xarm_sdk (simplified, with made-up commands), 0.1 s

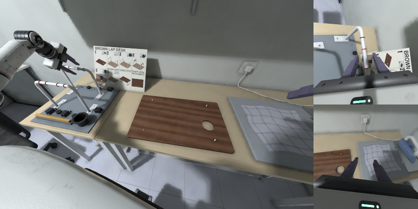R 536 -303 295, 68 -6 -73, -10 -100 0, 60. L 545 763 194, 56 31 -77, 79 9 61, 55. Base. Head 22 45. Camera 146 31 503, 66 27 -70, 38 -93 0
right.set_servo_cartesian([536.0, -302.9, 295.3, -179.9, -42.9, -5.6])
right.set_gripper_position(401)
left.set_servo_cartesian([544.8, 763.0, 194.2, 141.5, -11.0, 105.4])
left.set_gripper_position(364)
base.move(0.0, 0.0, 0.0)
head.move(22.1, 44.6)

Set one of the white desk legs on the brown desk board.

right.set_servo_cartesian([535.9, -303.0, 295.2, -179.9, -42.9, -5.6])
left.set_servo_cartesian([546.5, 764.2, 191.1, 141.3, -11.2, 105.5])
base.move(-0.1, 0.0, 0.0)
head.move(22.0, 44.6)
